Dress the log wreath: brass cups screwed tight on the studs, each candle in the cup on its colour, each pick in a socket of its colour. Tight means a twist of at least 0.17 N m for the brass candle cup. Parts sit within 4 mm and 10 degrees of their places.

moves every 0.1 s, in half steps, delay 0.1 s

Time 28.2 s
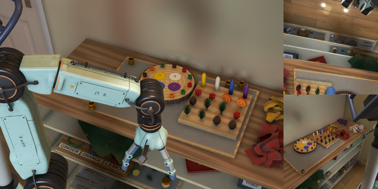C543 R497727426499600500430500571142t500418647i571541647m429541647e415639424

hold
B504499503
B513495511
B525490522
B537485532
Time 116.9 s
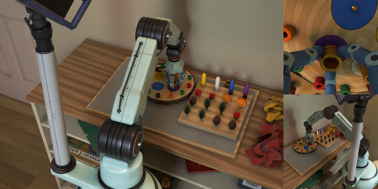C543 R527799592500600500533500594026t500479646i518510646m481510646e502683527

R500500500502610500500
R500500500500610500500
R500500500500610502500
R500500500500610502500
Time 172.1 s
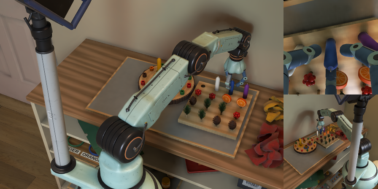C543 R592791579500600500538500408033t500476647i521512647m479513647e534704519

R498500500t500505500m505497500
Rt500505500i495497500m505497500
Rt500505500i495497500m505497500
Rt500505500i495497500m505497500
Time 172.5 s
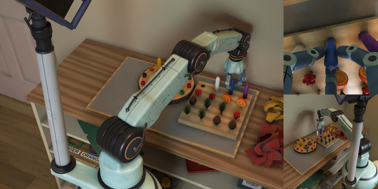C543 R592791579500600500538500408019t500483647i515509647m485509647e534704519

Rt500501500i498499499m502498499
R500496500t500507496i490495494m510494494
R500482500t500513493i483490489m517490489
R500460500t500517490i478488485m522487485
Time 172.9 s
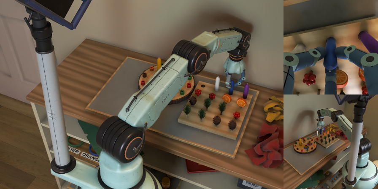C543 R592790579500600500538500408015t500484647i513508647m487508647e534703519

R498438500i479488486m521488486
R492424501
R475414504500496502500t500516492i480488487
R456414507500494502500
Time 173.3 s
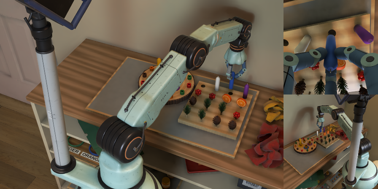C543 R591776579500600500538500408013t500485646i513508646m488508646e532698517

R435430512500490500500
R417452515498488500500
R406478517498486500500
R402496519500484500500
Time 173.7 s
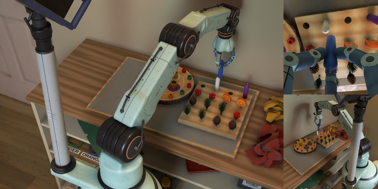C543 R578763582500600500544500410014t500485646i513507646m488508646e523684516

R400506518500484502500
R400510518500484502500
R400510520500482500500
R402510519500482500500
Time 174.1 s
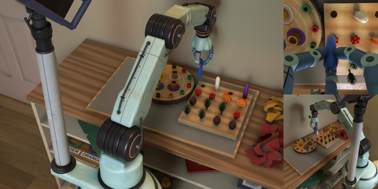C543 R553764586500600500557500418013t500485646i513507646m488508646e512674516

R398512518500482502500
R400512518500482502500
R402512519500480500500
R402514519500480500500
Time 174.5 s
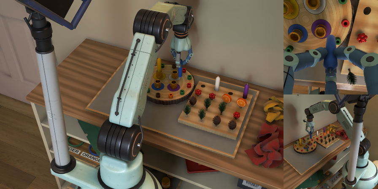C543 R534766590500600500566500425013t500485646i513507646m488508646e502669517

R404520519500482502500
R414524517500484502500
R439528513500488502500
R467530505500494502500
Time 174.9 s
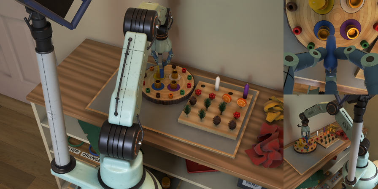C543 R513771594501600500576499435013t500485646i513507646m488508646e493669519

R486520502
R496506501502498500500
R500500500
R500498500500500500500
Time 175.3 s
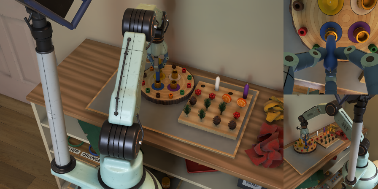C543 R508775595500600500579500438013t500485646i513507646m488508646e491670521

hold
hold
R500508498t500519489i476486483m524485482
R500516498t500527483i468481473m533481472
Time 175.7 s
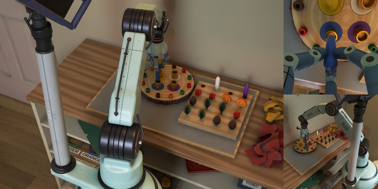C543 R508775595500600500578500438013t500485646i513507646m488508646e491670521

R500520500t500528482i467480472m533480471
R500520500m533480471
R500524498
R500528500
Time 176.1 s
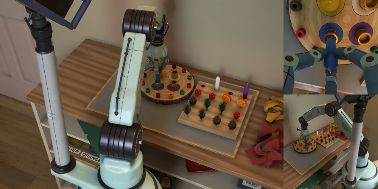C543 R508779595500600500578500438013t500486646i513507646m488507646e492671522

R500530500
R500530500
R500534498
R500542498i466481471m533480471
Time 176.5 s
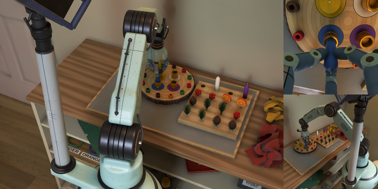C543 R508783595500600501578500438012t500486645i513507645m488508645e492673523

R500542500
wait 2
R498540498
hold
R500536500t500521488i474485482m526485482
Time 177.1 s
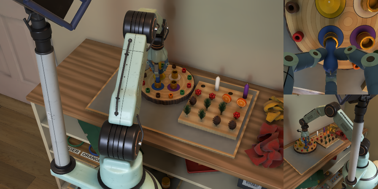C543 R508783595500600501578501438012t500486645i512507644m489507644e492673523

R500520500t500507497i490494496m510494496
R498504500t500499500i501500500m500500501
R498502500t500497500i502501500m498501500
R500498500t500496500i503502500m496502500
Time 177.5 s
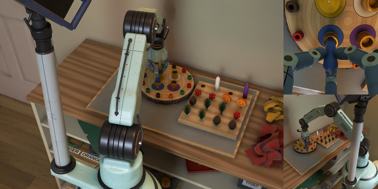C543 R508783594500600501578500438014t500484646i513507645m488507645e492673523

R500476500t500493500i506504500m493504500
R504452499t500493500i506504501m493504501
R529442497500506500500t500496500
R560444493500512500500t500499501m497501501
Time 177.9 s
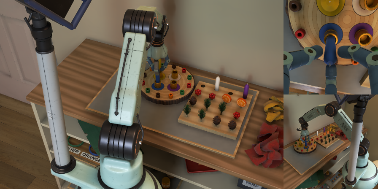C543 R508778594500600500578500438028t500477646i519511645m482511645e492671521

R587464490500516500500t500500501
R601492488500518500500
R609510487500520500500
R607516487500520500500
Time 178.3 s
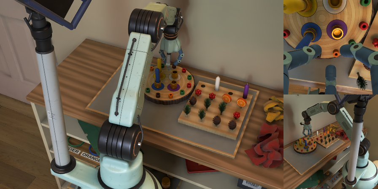C543 R523770593500600500572500431033t500476647i521512646m479512646e499670518

R607520487498520500500
R607520487498518498500
R609520487500518498500
R607518487500518498500
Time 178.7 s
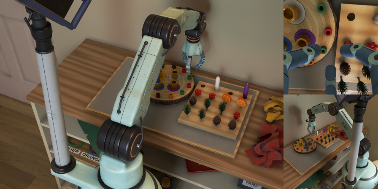C543 R549774590500600499560500420033t500475647i521512646m479512646e510678520

R605522486500518500500
R597530489500516500500
R570548493500510498500
R537560496
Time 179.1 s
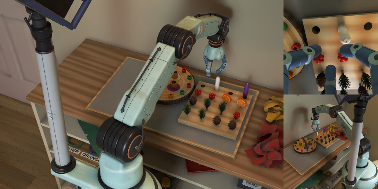C543 R570778587499600500550500413033t500476647i521512646m479512646e523690521

R512556500500502498500
R502544500
R500524500
hold
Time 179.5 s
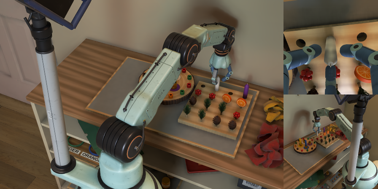C543 R577789586500600499546500411033t500476647i521512646m479512646e526698523

hold
Rt500505500i497498501m503498501
hold
R500502502t500505500i496498500m504498500
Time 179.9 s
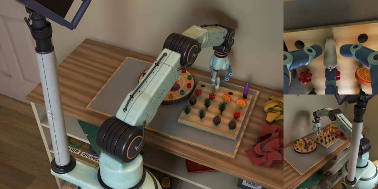C543 R577791586500600500546500411032t500477647i521512646m479512646e526698523

Rt500505500i495497500m505497500
Rt500505500i495497500m505497500
Rt500505500i496497500m505497500
Rt500505500i495497500m505497500
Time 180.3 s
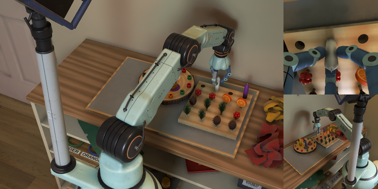C543 R577791587500600500546500411018t500484647i515509647m485509647e526698523

Rt500503498i495497497m505497497
Rt500509495i487492493m513493493
Rt500515491i480488487m520489487
Rt500517491i478488486m521488486
hold
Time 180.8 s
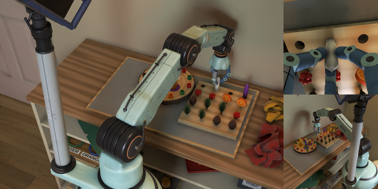C543 R577791587500600500546500411015t500485646i514508647m487508647e526698523

hold
hold
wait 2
R498496500
R498480500
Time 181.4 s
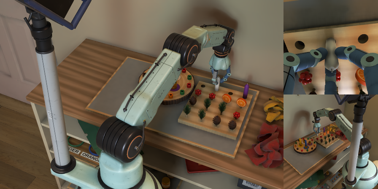C543 R577791586500600500546500411013t500486646i513508647m487507646e526698523

R496462501
R480450511500496500500
R456448521500492500500
R434454534500488500500
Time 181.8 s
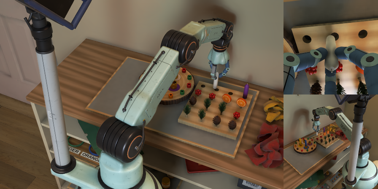C543 R574783588500600500548500412013t500486646i513508646m487507646e525694522

R416464541500484500500
R410474544500482500500
R410478544500482502500
R408480546500482502500
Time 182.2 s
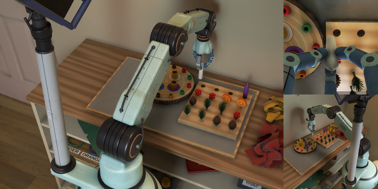C543 R556775597501600500559500419013t500486646i513508646m487507646e515688524

R410482546500482500500
R410488546500484500500
R416496541500484502500
R440510531500488502500
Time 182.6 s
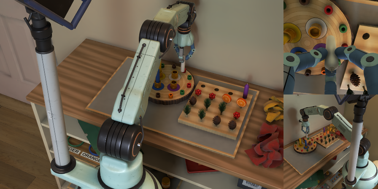C543 R536772607501600500568499427013t500486646i513508646m487507646e506687529

R467520519502494500500
R485516508
hold
hold
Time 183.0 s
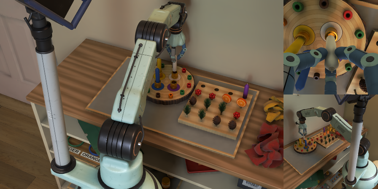C543 R529775611500600500572500430013t500486646i513508646m487507646e501689531

hold
R502508500t500519489i475485482m524487483
R504516499t500526483i467481472m533482473
R502520498t500527482i466480470m534481471
R502520500t500527482
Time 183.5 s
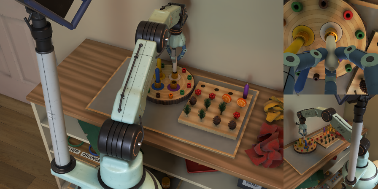C543 R529777611500600500572500430013t500486646i513508646m487507646e502690532

R500524500i466480470
R500526500
R500530500
R500532500
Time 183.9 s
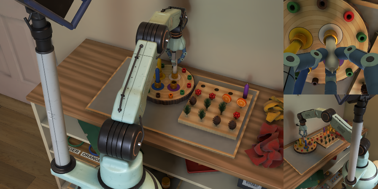C543 R530781611500600500572500430012t500487645i513508646m488507646e502691532

R500534500
R500542498
R502542498
Ri466481473
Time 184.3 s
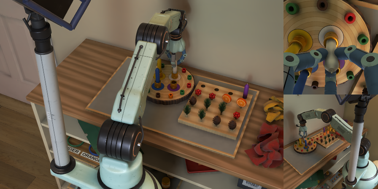C543 R529783611501600502572501430012t500487645i513507645m488507645e502692533

hold
hold
R502522500t500515492i481489489m518490489
R502504500t500501500i499500500m501500500
R502502500t500498500i501501500m499501500
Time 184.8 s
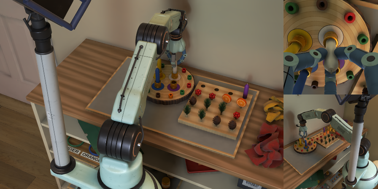C543 R530783611500600501572500430013t500486645i513507645m487506645e502692533

R500498500t500496500i503502500m497502500
R500480500t500493500i505503500m495503500
R504456499t500492501i506504501m493505501
R522440487500504500500
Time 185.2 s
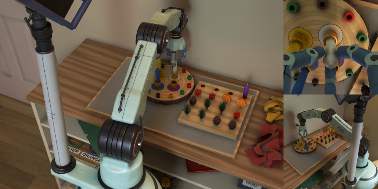C543 R530780611500600500572500430024t500480646i518510645m483509645e502691532

R544436477500508500500m497502501
R568456466500512500500m499501501
R586482457500516500500
R592500454500518500500
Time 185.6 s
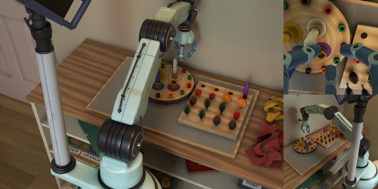C543 R539769606500600501568500426033t500475647i521512646m479512646e506686528

R594506454500518500500
R592510454500518500500
R592510454500518498500
R595510452500518498500
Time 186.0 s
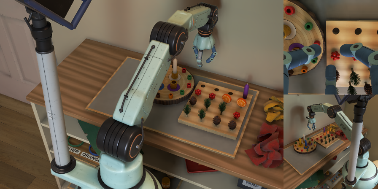C543 R562770595500600501555501417033t500475647i521512646m479512647e515686523

R595510452502518498500
R594512454502518498500
R592512454500516498500
R592514454500516498500
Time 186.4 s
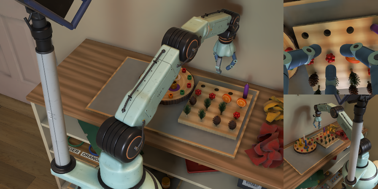C543 R580772586501600502545502411033t500475647i521512646m479512647e525690519

R590518456500516498500
R586530457500516498500
R579544462500514498500
R552556476
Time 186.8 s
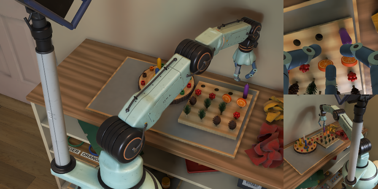C543 R602777575502600502532502405033t500475647i521512646m479512647e536700515

R522562489500504500500
R507554497
R502540500500500498500
R500522500
